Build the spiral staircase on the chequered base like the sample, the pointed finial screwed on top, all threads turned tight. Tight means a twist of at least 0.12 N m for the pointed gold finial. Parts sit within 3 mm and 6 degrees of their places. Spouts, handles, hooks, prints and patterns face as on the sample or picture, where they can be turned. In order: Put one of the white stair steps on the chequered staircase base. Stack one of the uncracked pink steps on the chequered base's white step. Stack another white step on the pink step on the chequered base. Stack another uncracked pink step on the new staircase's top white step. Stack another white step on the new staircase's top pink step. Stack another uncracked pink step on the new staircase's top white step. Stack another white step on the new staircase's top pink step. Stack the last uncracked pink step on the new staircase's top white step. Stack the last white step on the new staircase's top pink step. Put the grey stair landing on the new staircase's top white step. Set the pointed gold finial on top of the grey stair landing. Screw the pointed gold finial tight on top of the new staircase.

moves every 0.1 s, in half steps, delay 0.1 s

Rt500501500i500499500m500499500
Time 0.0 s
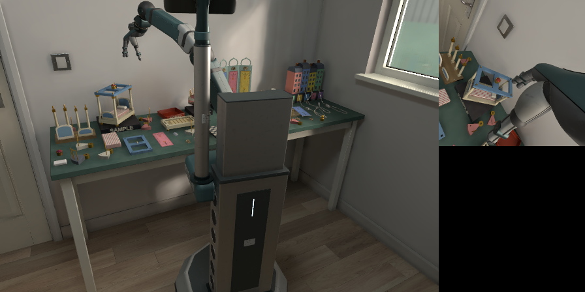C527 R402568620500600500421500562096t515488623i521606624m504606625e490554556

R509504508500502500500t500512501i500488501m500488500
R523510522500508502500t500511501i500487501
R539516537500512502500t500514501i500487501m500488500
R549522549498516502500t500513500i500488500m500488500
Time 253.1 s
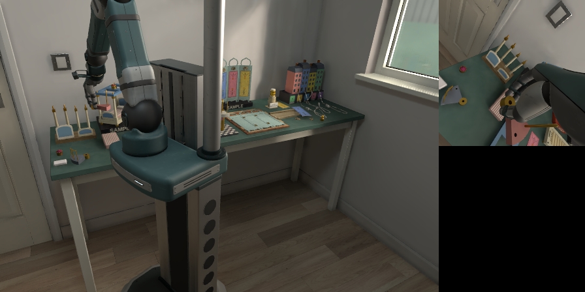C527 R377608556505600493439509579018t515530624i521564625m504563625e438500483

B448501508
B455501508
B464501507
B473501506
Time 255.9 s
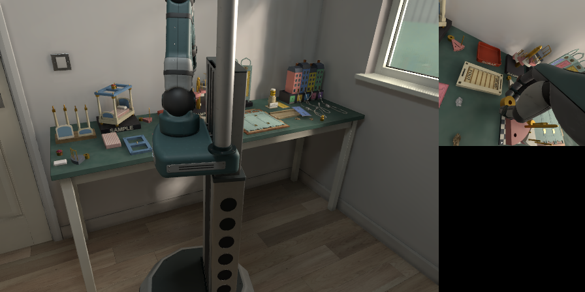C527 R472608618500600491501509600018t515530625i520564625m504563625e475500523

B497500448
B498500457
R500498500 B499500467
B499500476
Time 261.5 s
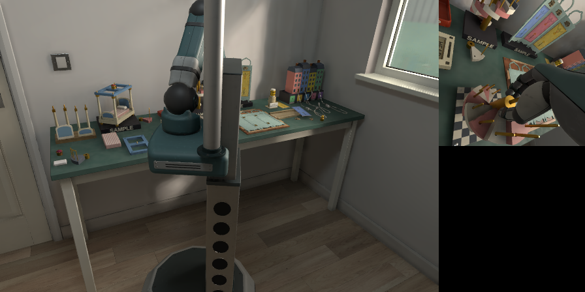C527 R512634633503600492522507597027t515525625i521567625m504567625e491515550

Rt500495500i500505500m500505500
hold
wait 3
R500480500
R500458500
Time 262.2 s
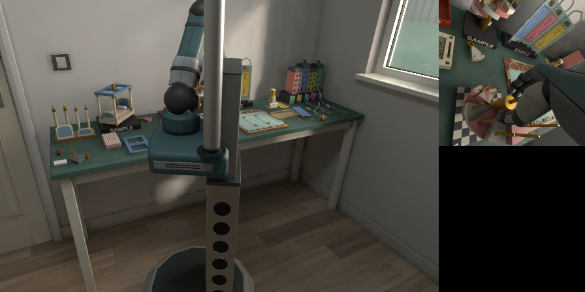C527 R512634633503600492522507597040t515519625i521574625m504574625e491515550

R498438499
R498428504500498500500t501497499i500503500m500503500
R494430522500492496500
R488442541501486494500t500498500
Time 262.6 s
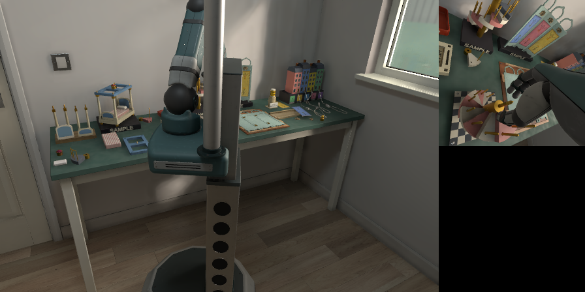C527 R512621634503600492521507597041t515519625i521575625m504574625e489510544

R480484563502480490500t500499500
R474530580503474488500
R470556585504474486500
R467562582506476487500
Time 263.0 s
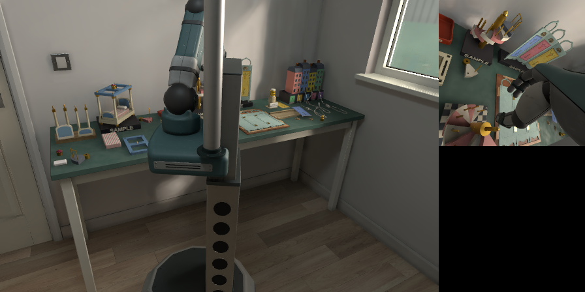C527 R509617646511599494507505600046t515516624i521577625m504577625e488514549

R467560573506476487500
R466556570505478489500
R470550561504482491500
R473542549506484492500
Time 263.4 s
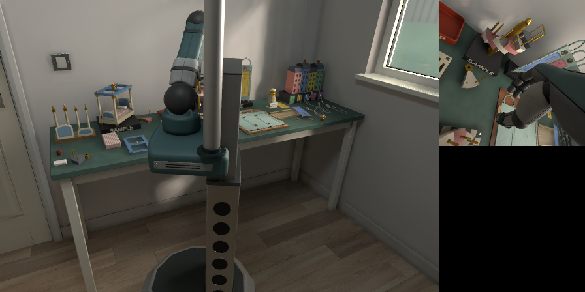C527 R502630663520598500489502599046t515516624i521577625m504577625e487527563

R477532536505488494500
R482522525504492495500
R491512514
hold
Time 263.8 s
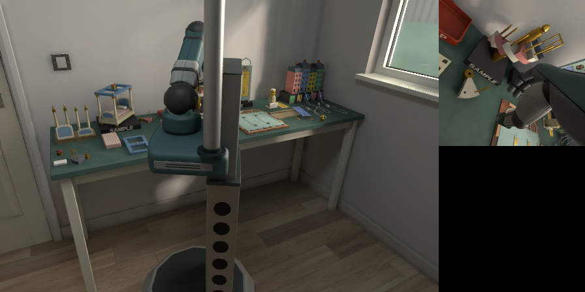C527 R498637672525597505480500598046t515516624i521577625m504577625e485535570

R500498500500500500500
R498498499
hold
R500500500 B501500499
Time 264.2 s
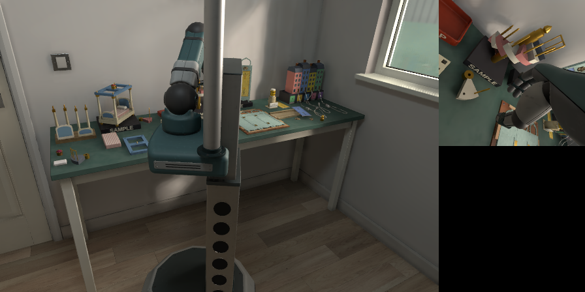C527 R498637673525597505479500598046t515516624i521577625m504577625e485536570

B510500491
B524499477
R496500500 B539499462
R498500499 B547498456
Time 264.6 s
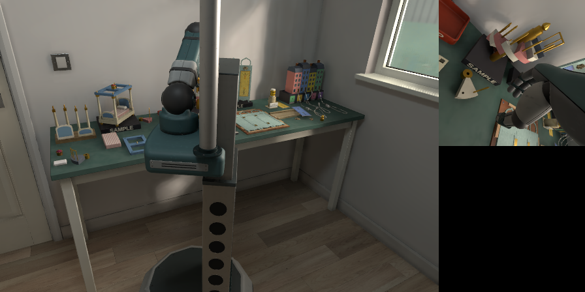C527 R499637673525597504483500599046t515516624i521577625m504577625e483536571

B547498456
B539499463
R502500501 B526499477
hold
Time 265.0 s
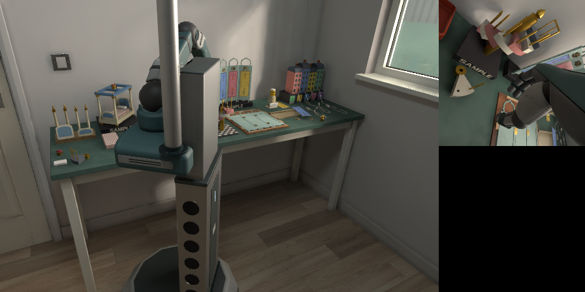C527 R501637672526597501496500600046t515516624i521577625m504577625e473536573

R502500499
hold
hold
R496500501
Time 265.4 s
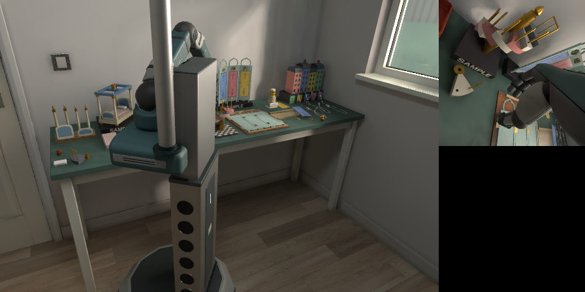C527 R502637672526597501497500600046t515516624i521577625m504577625e471536574

hold
hold
hold
R491514502500498500500
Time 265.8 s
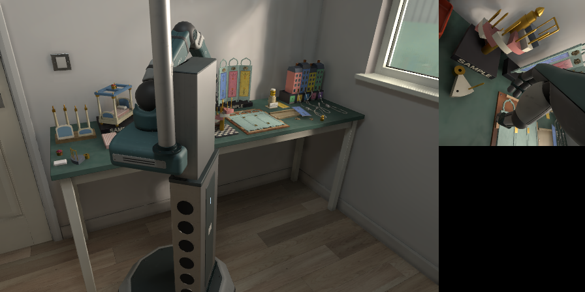C527 R502637672526597501497500600046t515516624i521577625m504577625e471536574

R482528504
R478538507500496500500
R473546507500494500500
R467552508500494500500
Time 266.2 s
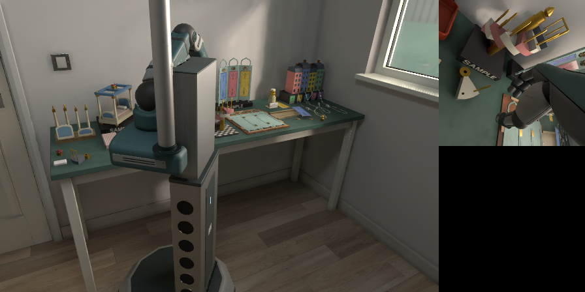C527 R499643673526597501495500600046t515516624i521577625m504577625e471539576

R466556510500494500500
R471556507
R478552505500496500500
R489544503
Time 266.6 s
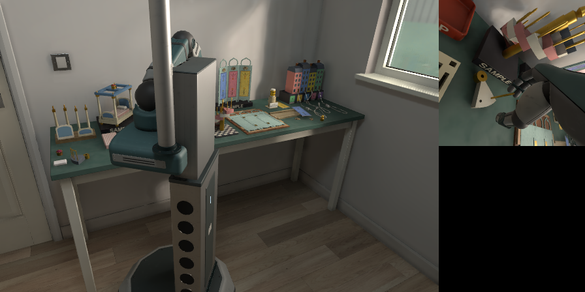C527 R492655675526597502491501600046t515516624i521577625m504577625e469546580

R496538501
R498530499
R498520499
R500510494
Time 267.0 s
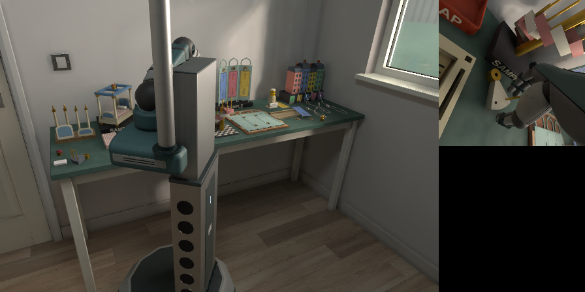C527 R491663675526597502490501600046t515516624i521577625m504577625e469552583

R500504485
R501500482
R501500482500502500500
R500498484
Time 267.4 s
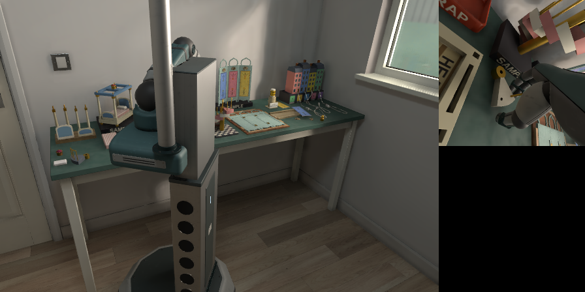C527 R490665673526597502490500600046t515516624i521577625m504577625e469551582

R500498484
R500500484
R501500482
R501500482
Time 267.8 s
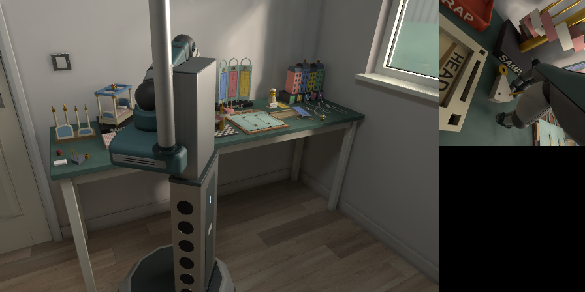C527 R490665669526597502491500600046t515516624i521577625m504577625e469549581

R502500486
R500500492
hold
hold
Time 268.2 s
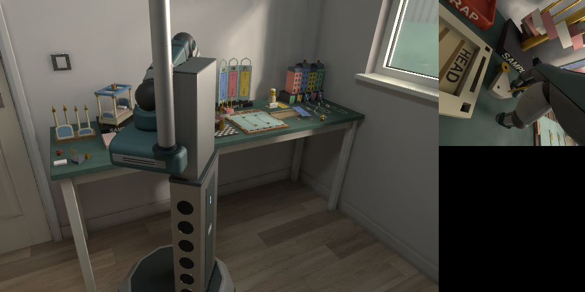C527 R491665666526597502491500600046t515516624i521577625m504577625e469547580

R500482500
R500462500
R501444498
R500432500502502501500t500504500i500496500m500496500
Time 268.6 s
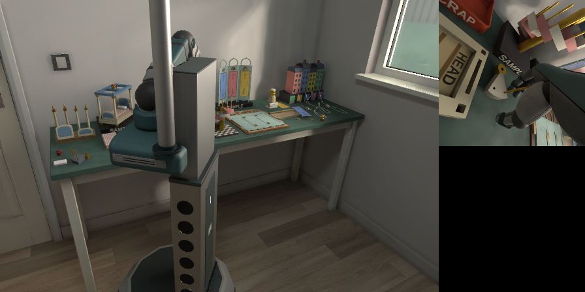C527 R491661666526597502491500600046t515516624i521577625m504577625e469544579

R500418500t500506500i500497500m500498500
R498414501499504504500t500504500i500496500m500497500
R495436505501514511500t500507499i500496499m500497499
R494466509504522518500t500499500i500501500m500499500
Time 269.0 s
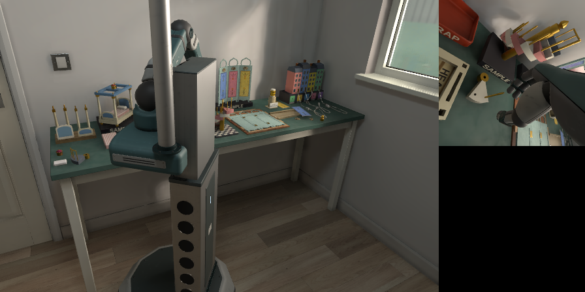C527 R490644666525597502493500600039t515521624i521574625m504574625e467533573

R493486511503526521500t500507499i500496500m500497500
R491494510505526522500t500498501i500501501m500500501
R491496510505526520500
R491496512505526520500m500501500
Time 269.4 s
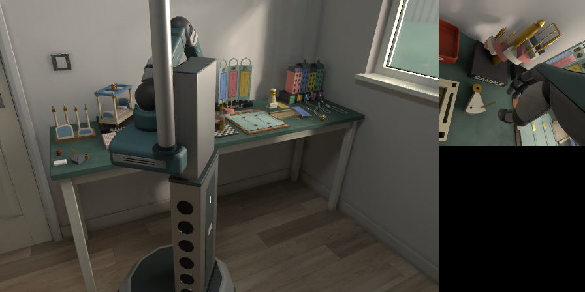C527 R488639668510599502512497599032t515525624i521571625m504572625e467531572

R493496513505526522500t500498500
R493498511505526522500
R493496511505526520500
R493496513503526519500
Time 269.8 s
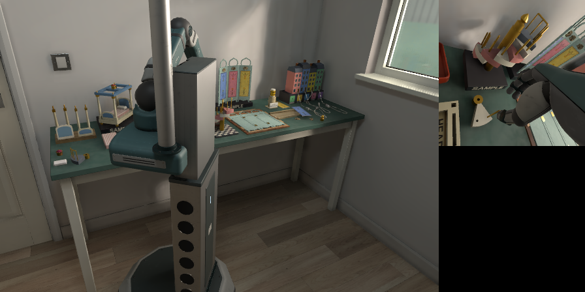C527 R486638671495600505532497595037t515521625i521573625m504573625e467532573

R493498511503524519500
R495500511504522518500
R496498509504520516500
R496498507503516513500
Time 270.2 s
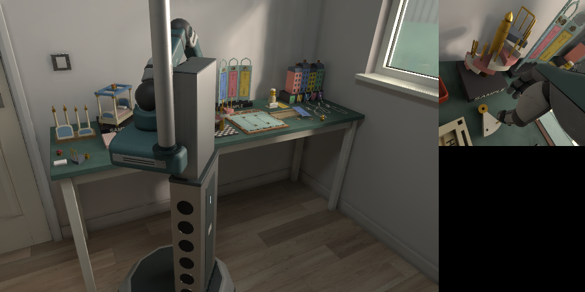C527 R484638674481598510549501587037t515521624i521573625m504573625e466533573

R498498506502512509500
R499498504502510507500
hold
hold
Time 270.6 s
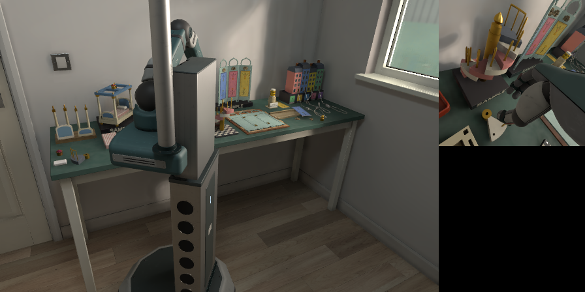C527 R483637675475596514558503582037t515521624i521573625m504573625e466534574

R495514503
R492530506500498500500
R487542509
R485548511500498500500
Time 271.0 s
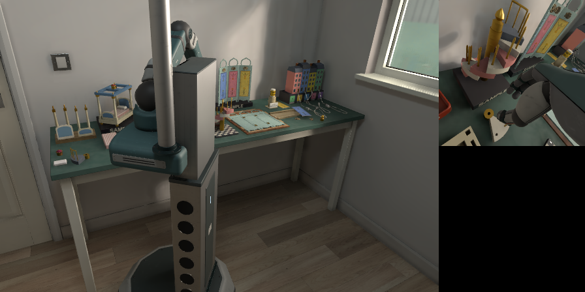C527 R482640676474596514557503582037t515521624i521573625m504573625e466536575

R485554511500496500500
R485558511
R487556509500498500500
R493550504
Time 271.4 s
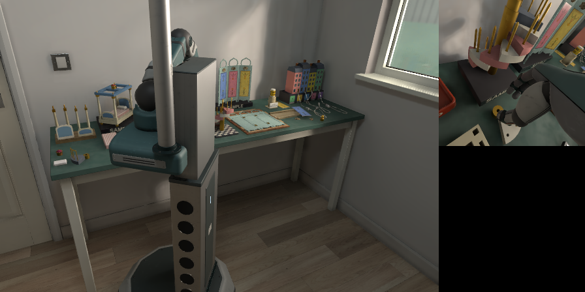C527 R479652678474596513556504583037t515521624i521573625m504573625e466544580

R496542501
R498534499
R500526500
R500518500
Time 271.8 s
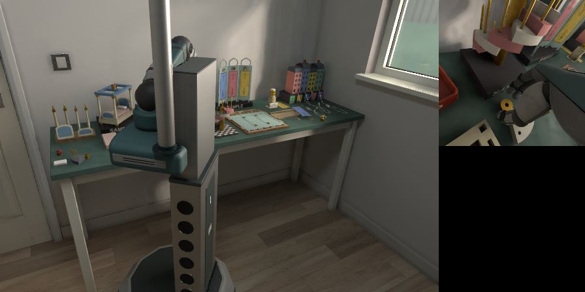C527 R477662679474596513555504583037t515521624i521573625m504573625e466551583

R500510500
hold
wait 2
Rt500505500i500495500m500495500
hold
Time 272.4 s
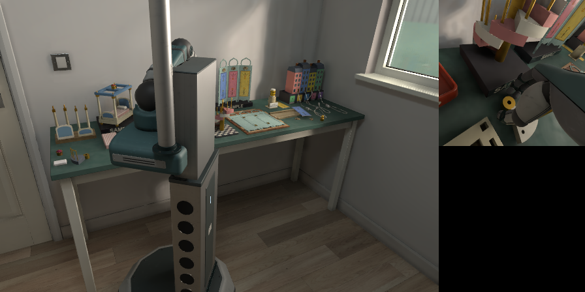C527 R478664679474596513555504583037t515521624i521573625m504573625e466553584

Rt500505500i500494500m500495500
Rt500505500i500494500m500495500
Rt500504500i500494500m500495500
Rt500504500i500494500m500495500
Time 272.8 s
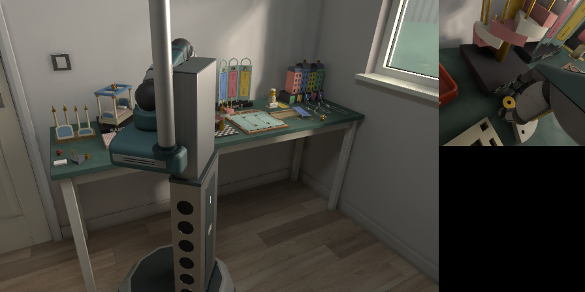C527 R478664679474596513555504583025t515526624i521567626m504567625e466553584

Rt500504500i500494500m500495500
Rt500504499i500497499m500498499
Rt501513496i499493497m500497498
Rt502522493i499488495m500494497
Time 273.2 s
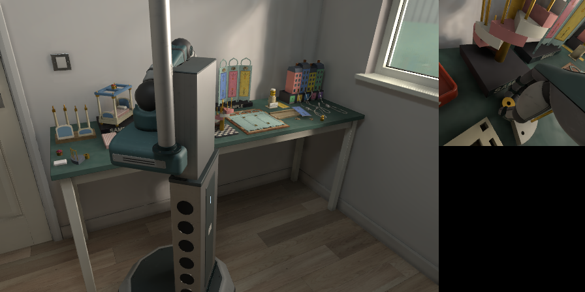C527 R478664679474596513555504583020t515528625i521562626m504563626e466553584

Rt502524492i499486495m501493497
Ri499485495m501491497
hold
hold
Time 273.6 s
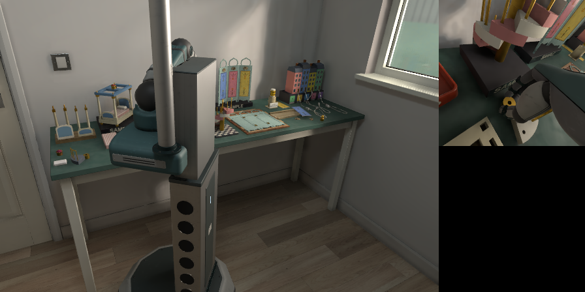C527 R478664679474596513555504583017t516531624i521561625m504564625e466553584

R500486500
R501472498
R501454496
R503442490
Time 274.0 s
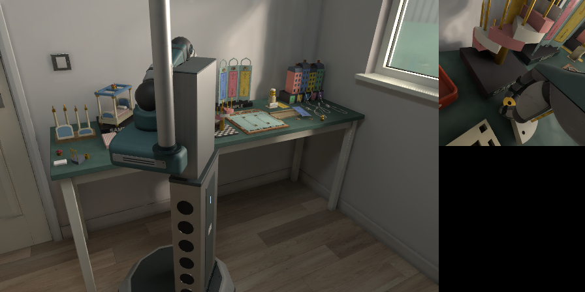C527 R478661679474596513555504583017t515530624i521561625m504563625e466551583

R510432471500502500500
R515426450500504500500
R519422437500506500500
R520422431498506499500
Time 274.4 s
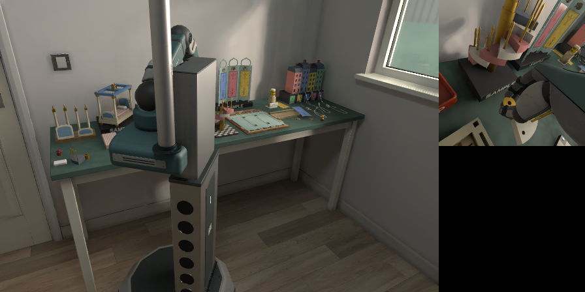C527 R480647673474596514557503582017t515530624i521561625m504563625e466537576

R519422428498506499500
R517422426498506499500
R515422425498506501500
R515422427498508501500
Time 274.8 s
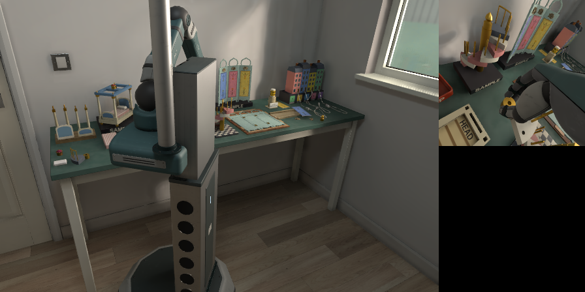C527 R484630657475596515560503580017t515530624i521561625m504563625e465520562

R514424429500506500500
R511428433498506499500
R507436440
R507448450498504499500
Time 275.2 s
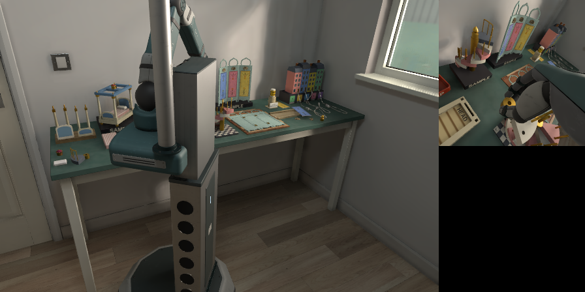C527 R487613642475595517564503576017t515530624i520561625m504563625e463507544

R505460464500504500500
R503472474
R502486486
hold
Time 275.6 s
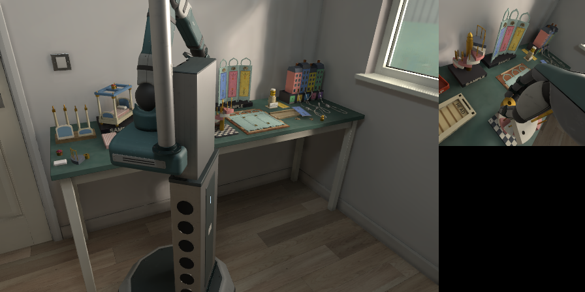C527 R488604633476595517566503575017t515530624i520561625m504563625e460501533

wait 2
R500498500
hold
R500498500
R500498500
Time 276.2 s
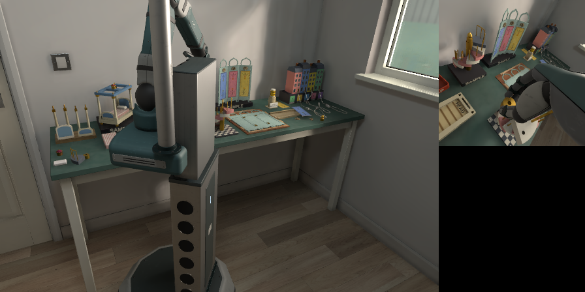C527 R488603633476596517566503575017t515530624i520561625m504563625e460501533

hold
hold
B498500502
B493500507
B485500513
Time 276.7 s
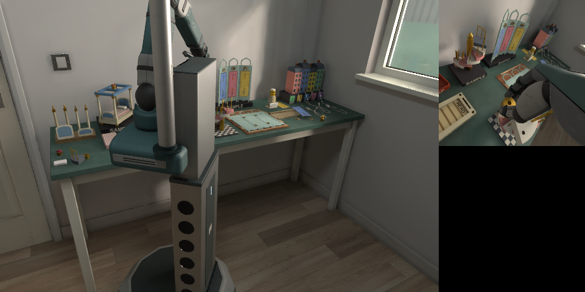C527 R487603633476596517566503575017t515530624i520561625m504563625e460501533

B476500517
B468500520
R502500501 B461500526
B455499533
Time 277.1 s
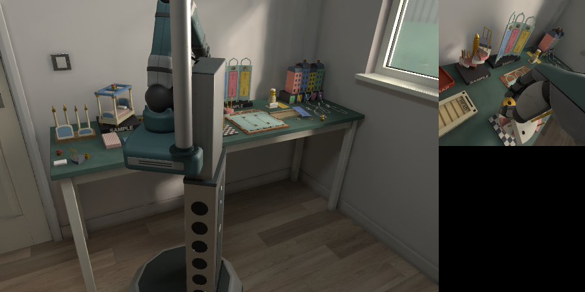C527 R488603632475596515559503580017t515530624i520561625m504563625e467501530

R500500500 B450499540
B445499545
B440499551
B436498556
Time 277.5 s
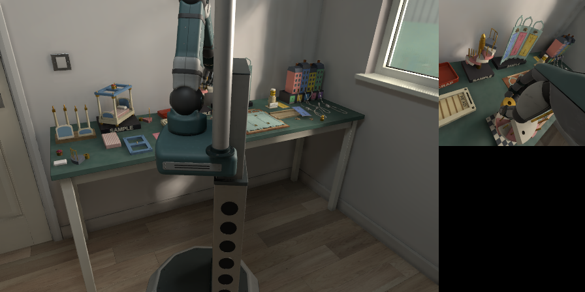C527 R492603631473596511547503588017t515530624i520561625m504563625e485501528

R500500500 B433498560
B432497562
B432497564
B432497564
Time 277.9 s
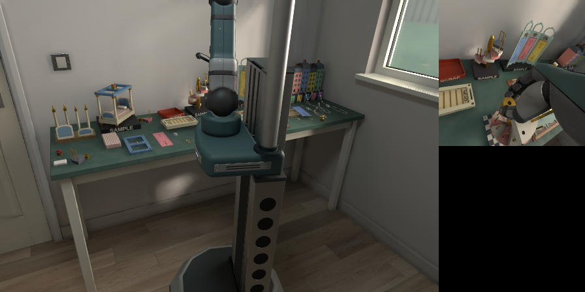C527 R497603630471596506530503595017t515530624i520561625m504563625e509501528

R499500502 B432497563
Rt501522492i500486495 B434497562
B438497559
B442497555
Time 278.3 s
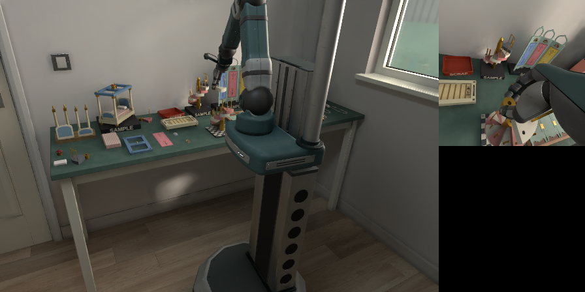C527 R501603631470596500511503599017t515530624i521561625m504563625e533501532

B446498551
B451498545
B457498540
B464499533
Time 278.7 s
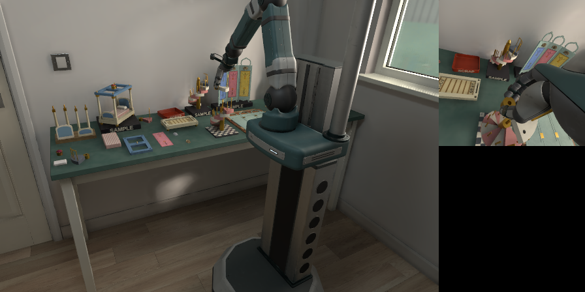C527 R504603631471596496496503600017t515531624i522561625m504563626e552501539

B472499525
R500498500 B480499520
B487499513
R500500500
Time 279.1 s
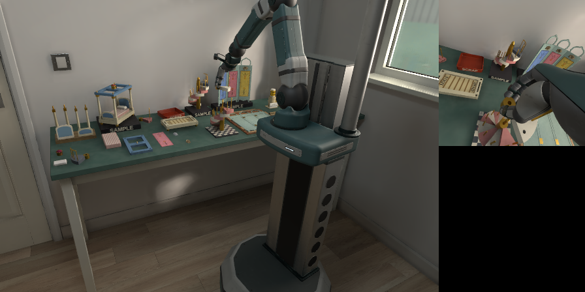C527 R506603632471596493489503599017t515531624i522561625m504563626e561501544

hold
hold
hold
hold
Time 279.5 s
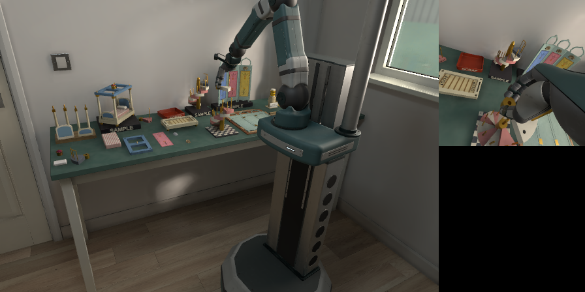C527 R506603632471596494489503599017t515531624i522561625m504563626e562501545

hold
hold
hold
hold
R515512503502502499500 B500500500
